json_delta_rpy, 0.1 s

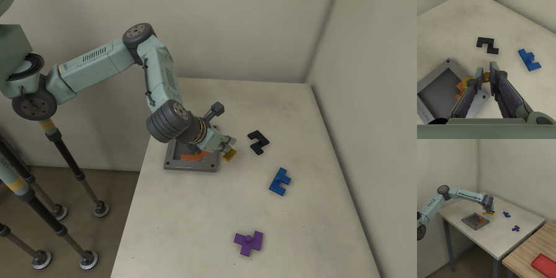R 790 -159 104, 57 41 -72, 59 -81 1, 13. Camera 705 -646 643, 5 68 -73, 100 -5 2

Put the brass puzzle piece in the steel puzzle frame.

{"arm": {"position": {"x": -13.1, "y": 22.1, "z": 0.1}, "rotation": {"roll": 0.1, "pitch": -0.1, "yaw": 6.4}, "grip": 0.00}}
